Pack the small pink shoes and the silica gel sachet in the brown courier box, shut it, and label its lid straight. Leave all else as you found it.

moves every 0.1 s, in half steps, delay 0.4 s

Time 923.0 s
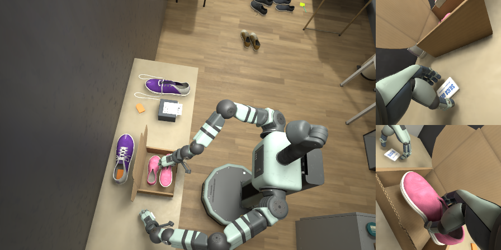C566 R503835333500600500401500485043t512511604i517569606m503564605r490561602e569753381 L482859268500600500560500420055t513495605i517427605m503426605r489426602e558778240

R504546503
R504532503
R504522503
hold
R503502501
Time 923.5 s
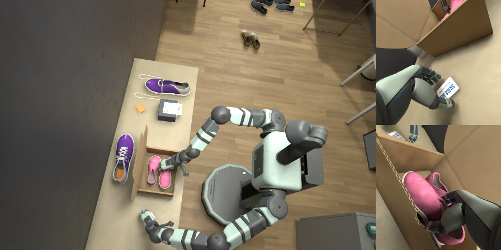C566 R502854333500600500401500486043t512511604i517569606m503564605r490561602e565765379 L482859268500600500560500420055t513495605i517427605m503426605r489426602e558778240

hold
hold
Rt501515499i499491499m501494499
R502498504t500505500i500497500m500498500
R502496504t500499500i500501500m500501500
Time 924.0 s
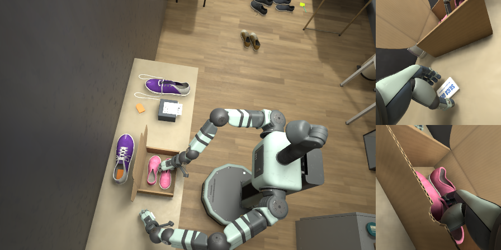C566 R502860333500600500401500486043t512511604i517569606m503563605r490561602e564768378 L482859268500600500560500420055t513495605i517427605m503426605r489426602e559778240

R504492503r500501500
R503488501i500501500m500501500r500502500e499502503
R503480501t500500499i500501500m500501500
R499466503t500498500i500503500m500503500r500504500
R496448502t500494500i500507500m500509500r500509500
R495426503t500491500i500509500m500512500r500514500
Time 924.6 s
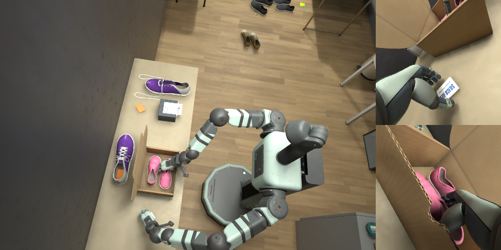C566 R502859333500600500401500486047t512508604i517571605m503565605r490561602e564768378 L482859268500600500560500420055t513495605i517427605m503426605r489426602e558778240

R495406503t500491500i501510500m500512500r500516500
R496392505m500508500
R497392511i500502499
R493400529495498507500i500498500
R487410548489496513500e522464566
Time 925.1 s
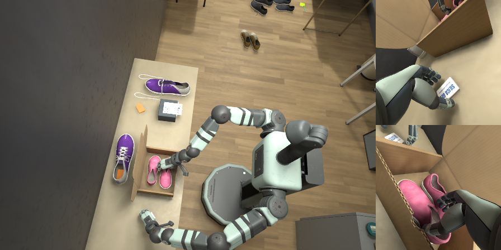C566 R501849333500600500401500486060t512503604i517578606m503574606r490571602e566762380 L482859268500600500560500420055t513495605i517427605m503426605r489426602e558778240

R484416563486496517500e524474583 L504496503500500500500
R482418569484496517500i500499500 L503496505
R481420569485496519500
R480420568484494520500
R479422570484494520500
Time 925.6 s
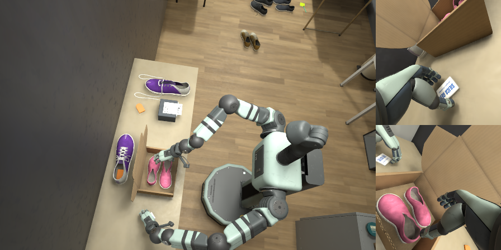C566 R498823338495600497401495485073t512497604i517582605m503581606r490582602e572747388 L482859268500600500560500420055t513495605i517427605m503426605r489426602e558778240

R478424573484494520500
R477424576484496520500
R477424576484496520500
R478424573484494520500
R479428570485494519500
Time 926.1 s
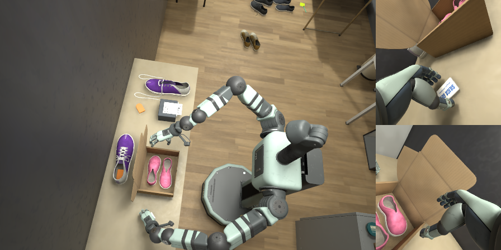C566 R492802355479596482404476483072t512497604i518581605m503581606r490582602e581742409 L482859268500600500560500420055t513495605i517427605m503426605r489426602e558778240

R482440560488496516500
R489456542491498512500
R495476521
hold
hold
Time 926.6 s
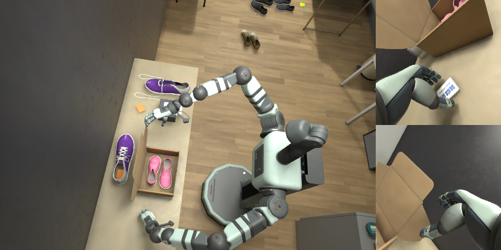C566 R485782374464588468411457483072t512497604i518581605m503581606r490582602e589744424 L482859269500600500560500420055t513495605i517427605m503426605r489426602e558778240

R504498498
Lt500499500i500501500m500502500r500502500
L503502501t500497500m500501500
L503506501t500491500i500505500m500503500
L504510500t499500500i501500500m500501500
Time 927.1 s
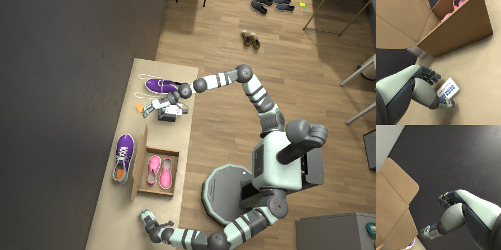C566 R483776379460584464414452484072t512497604i518581605m503581606r490582602e591745426 L482859269500600500560500420055t513495605i517427605m503426605r489426602e558778240

L504510500t500501500i501500500
L504510498500498500500i500499500
L502510499
L503510501
L503510501
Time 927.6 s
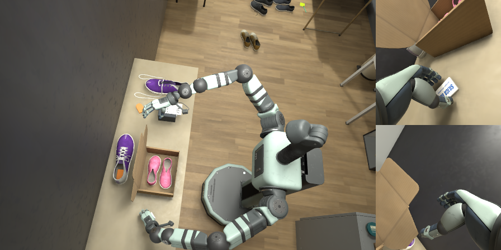C566 R483776379460584464414452484072t512497604i518581605m503581606r490582602e591745426 L482860269500600500560500420048t513490605i518430605m503429605r489428602e558779240

L503508501
L503498501
Li500499500
hold
hold
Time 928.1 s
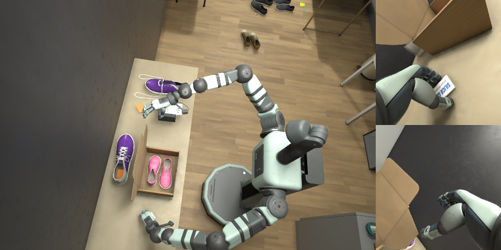C566 R483776379460584464414452484072t512497604i518581605m503581606r490582602e591745426 L482864268500600500561500420051t513493605i518429605m503429605r489428602e558781240

hold
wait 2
Lt500497500i500503500m500504500r500504500
Lt500496500i500505500m500505500r500505500
Lt500496500m500505500r500505500
Lt500496500i500505500m500505500r500505500
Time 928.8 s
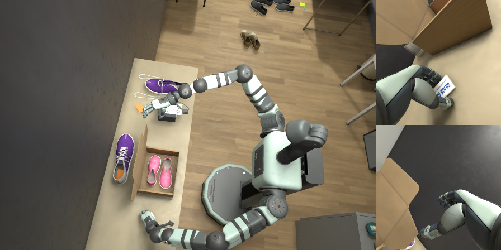C566 R483776379460584464414452484072t512497604i518581605m503581606r490582602e591745426 L482863268500600500561500420051t513493605i518428605m503429605r489428602e558781241

Lt500496500i500505500m500505500r500505500
Lt500496500i500505500m500505500r500505500
Lt500496500i500505500m500505500r500505500
Lt500501500i500506500m500499500r500505500
Li500506500m500499500r500499500
Lt500495499i500502499m500502499r500501500
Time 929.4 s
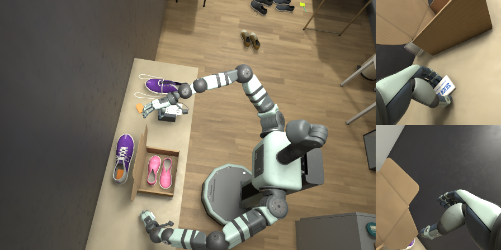C566 R483776379460584464414452484072t512497604i518581605m503581606r490582602e591745426 L482863268500600500561500420039t513487605i518435606m503436605r489436602e558781241

Lt500489498i500502499m500504499r500501500
Lt500486498i500503499m500504499
Lt500489498i500504499
L503494501t500490499i500506499m500504500r500502499
L503488501
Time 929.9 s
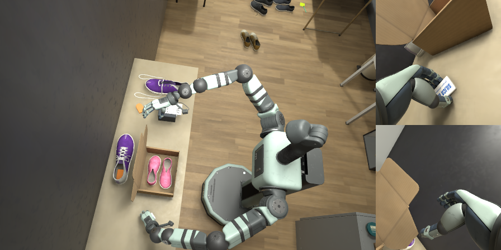C566 R483776379460584464414452484072t512497604i518581605m503581606r490582602e591745426 L482863268500600500561500420036t513488605i518439605m503438605r489438602e558781241

L503480501m500504499
L504464500
L504448500
L504424500
L504400503
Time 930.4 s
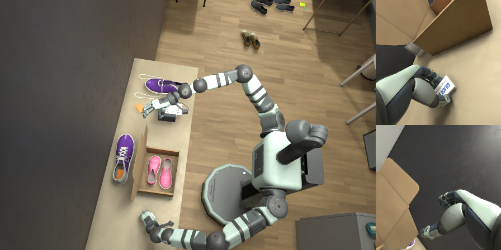C566 R483776379460584464414452484072t512497604i518581605m503581606r490582602e591745426 L482862268500600500561500420033t513485604i518439605m503439606r489440602e558781240

L505392509500496500500
L506402520500492500500
L511424546500484500500
L515442578500472500500
L519458599500464500500e499472519
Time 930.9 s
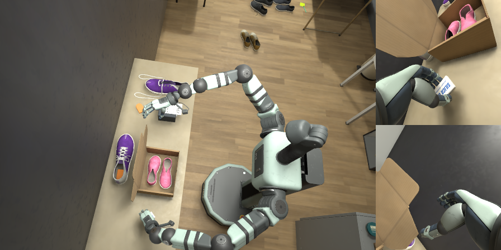C566 R483776379460584464414452484072t512497604i518581605m503581606r490582602e591745426 L482844269500600500561500421033t513485604i518439605m503439605r489440602e560770238

L520462605500462500500e489478531
L520468605500462500500
L520472605500462500500
L520478605500462500500
L520482605501462502500
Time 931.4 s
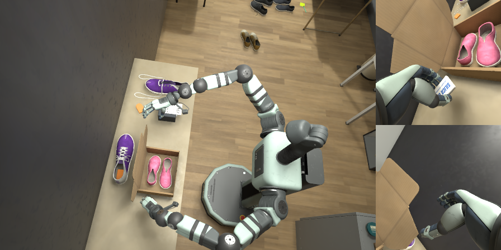C566 R483776379460584464414452484072t512497604i518581605m503581606r490582602e591745426 L485828285500600500577500436033t513485604i518439605m503439605r489440602e564758239

L520490605501462502500
L520496605500462500500
L518502593500466500500
L515504569502474499500
L510502540503484501500
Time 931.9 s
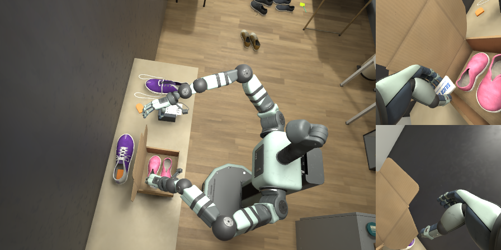C566 R483776379460584464414452484072t512497604i518581605m503581606r490582602e591745426 L489822313500600500594500465033t513485604i518439605m503439605r489440602e559751254

hold
L504500498500498500500
hold
hold
L502510499
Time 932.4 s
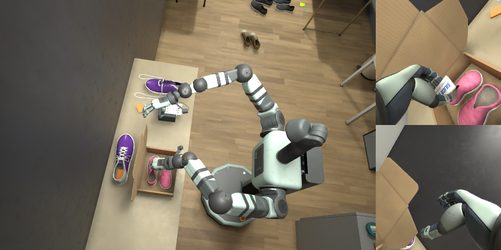C566 R483776380460584464414452484072t512497604i518581605m503581606r490582602e591745426 L492823331500600500599500488033t513485604i518439605m503439605r489440602e556750277

L501528497e489526501
L503554496
L502572495
L502580495
L503576494
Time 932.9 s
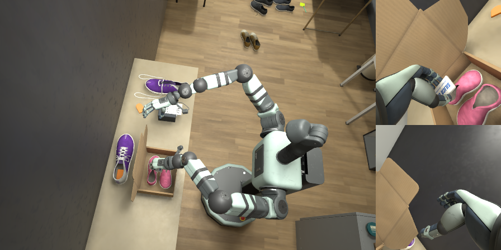C566 R483776380460584464414452484072t512497604i518581605m503581606r490582602e591745426 L493825331500600500599500488033t513485604i518439605m503439605r489440602e556750278

L503564496
L504552498
L504538498
L503526496
L501514497
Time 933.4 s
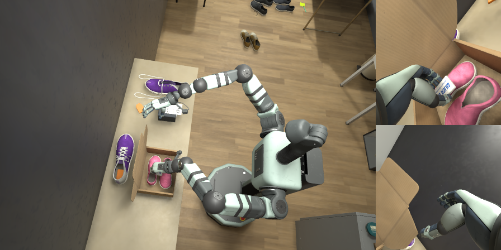C566 R483776380460584464414452484072t512497604i518581605m503581606r490582602e591745426 L492843330500600500599500488033t513485604i518439605m503439605r489440602e552760278

L504508498
hold
hold
R500498496t501502501 Lt499491498r500500501
R496494480t501505501i500497500m501497500r500497500 L504502500t500496500i500502500m500502500
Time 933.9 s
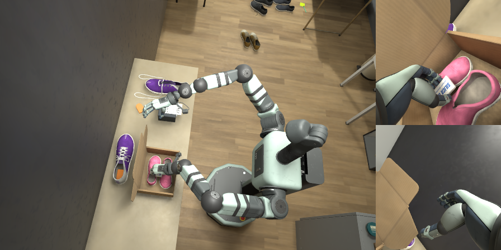C566 R483776380460584464414452484072t512497604i518581605m503581606r490582602e591745426 L492850330500600500599500488032t513485604i518439605m503440605r489440602e551765279

R491488462t500508500i500493500m501494500r500493500 L504498500t501500500i500499500m500499500r500500499
R482478441t500510500i500490500m500491500r500490500 L504494498t500501500r500500499
R477470428t500509500i500489500m500489500r500489500 L504488498i500499500m500499500r500499499
R475468420t500510500i500489500m500489500r500489500 L503478496t500501500i500499500m500499500r500498500
R477472419t500510500i500489500m500489500r500489500 L503468496t500501500i500498500m500498500r500498500
R477484419t500509500i500493500r500495500 L504454498t500505500i500494500m500494500r500494500
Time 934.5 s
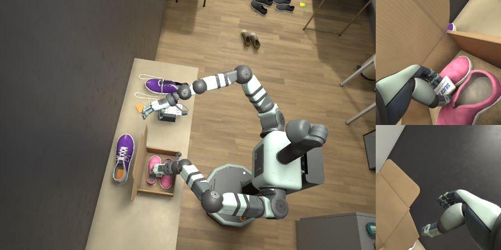C566 R482775376460584464414452484065t513501605i517578605m504579606r490579602e589744424 L492851330500600500599500488034t513486605i518439605m503439605r489439602e551765279

R477500424t500508500i500495500m500494500r500495500 L504442498t500508500i500491500m500491500r500490501e506476494
R481528440t500503500i500496500m500495500r500496500 L502428499t500510500i500489500m500489500r500488501e508470494
R489552458501500502500t500502499m500498499 L503420496501500502500t500510500i500489500m500489500r500488500
R497566481500500509500t500501500m500498500 L502414478502504508500t500508500i500491500m500491500r500490500
R503566496502500517500t500501500 L500414457504508516500
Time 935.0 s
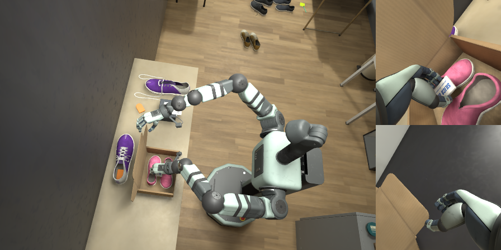C566 R475769357460584464414452484034t513516605i517562606m503563606r490563602e581741408 L493845330500600500599500488040t513489605i518435605m503435605r489436601e552761278

R505550502503500526500 L497418436508510523500t500502500
R504528498502500529500e492534523 L494424426510512527500
R504512498503500530500e492530518 L490430417510512527500
R504506498504500529500e493526513 L486436415508514528500
R504502500504500529500 L480444413509514529500
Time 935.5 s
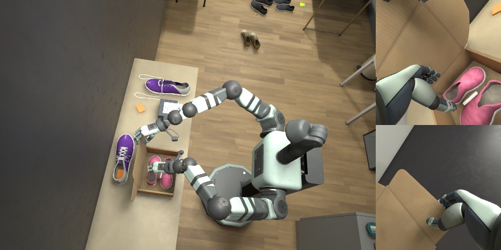C566 R471782347455582465416448483026t513520605i517558606m503558606r490559602e576747404 L492824326494600502599506485068t513502605i518420605m503421605r489419602e556750270

R504504500504498529500 L473452412511514528500
R506504499503498530500 L463458411511514528500
R511504499503500530500t499502499 L457466412509514529500e535552425
R513506500503500530500 L447478417510516531500
R515506499505500531500t498503499i501499499 L436490428510516531500
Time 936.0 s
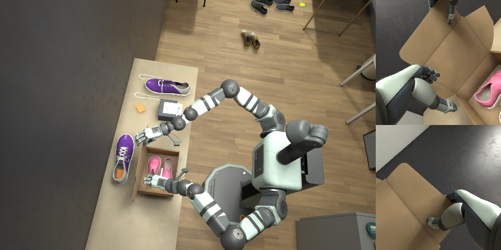C566 R471785347435569467433428482026t513519605i517558606m503558606r490559602e575752409 L488807306471595512592532476070t513502605i518420605m503420605r489419602e567748242

R513508500505500531500t498504499i501498499 L424504443510516531500
R513508500504500532500 L413514460510514531500
R515508499504498532500t499505499i500497500m500498499r500497500 L407526484511514528500
R518508499505498531500t499510498i499494499m500496498r500494500 L409532504510512527500
R515508499505500527500t500516496i499491498m500495498 L429530515508508519500
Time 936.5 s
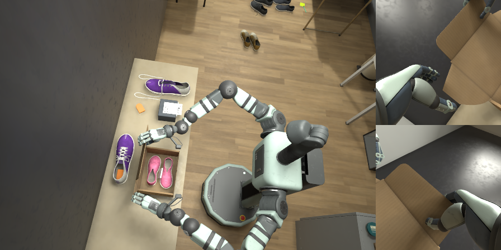C566 R474785347420550469454414479028t514518604i517560605m503558606r490559602e573757410 L475799284450582526576557469070t513502605i518420605m503420605r489419602e575760224

R513506500502500521500t500518496i500489498m500495499 L451522515505504513500
Ri500491499 L476508511
Rt499510498i500495500m500499500 L496500505502500504500
Rt499504499i500499500m500501500 L504494503501500502500
R503498501t498502499i500501500m500503500 L504498500
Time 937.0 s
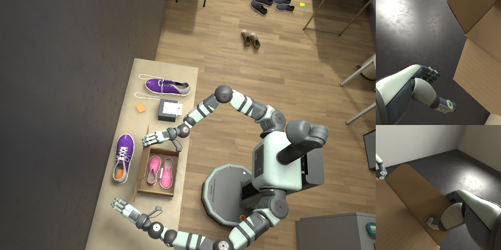C566 R477786347410530470477406476024t514520604i517558604m503554604r490554602e570763407 L451806280436567538558574466070t513502605i518420605m503420605r489419602e561775235

Rt498500500m500503501
Rt498499500i500501501
Rt498498501i501501501
Rt498498500m500501500
Rt498498500 L503498505
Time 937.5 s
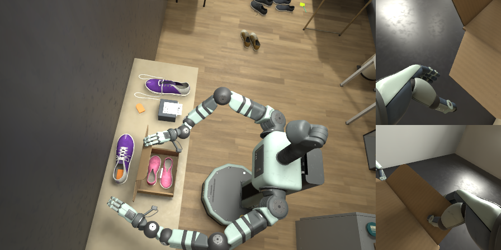C566 R478786346408526470481405476017t514524604i517556604m503553604r490553602e569765406 L448807281434564540555577467070t513502605i518420605m503420605r489419602e559779239

Rt498498500
L504498503
Ri500499500
hold
R507506505501500502500t499499500i500499500
R516516509502502504500t500501500i500499500
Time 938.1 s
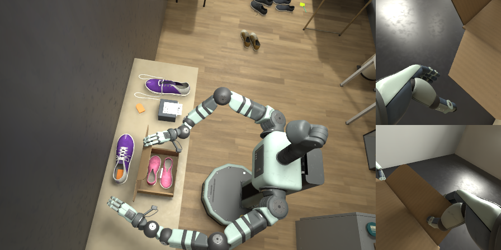C566 R478786346408526470481405476023t514521604i518559605m503555605r490553602e569765406 L448807281434564540555577467070t513502605i518420605m503420605r489419602e558779240

R516524509501502506500t500499500i500501500m500501500r500501500
R507528510502500508500
R498532508502500508500t500498500i500499500m500502500r500502500
R493536508t500498500i500498500m500502500r500502500
R497542506500500500500t500495500i500501500m500506500r500506500
R503546505499500498500t500492500i499505499m500510500r500512500
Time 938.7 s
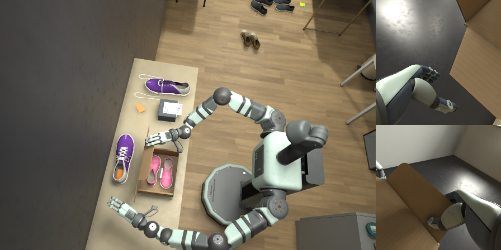C566 R480788347408524470484404476026t514521604i518562606m503556605r490553602e569767406 L448807281434564540555577467070t513502605i518420605m503420605r489419602e559779239

R511548503500500496500t499489500i499509499m500512500r500512500
R519550501498500492500t499488500i499510499m500514500r500515500 L504496503
R519550501499500489500t499488500i499510499m500514499r500514500
R513548500499500489500t500489500i499509499m501513499r500513499
R508542498500500491500t500493500i499505500m501509499r501510499e497524504
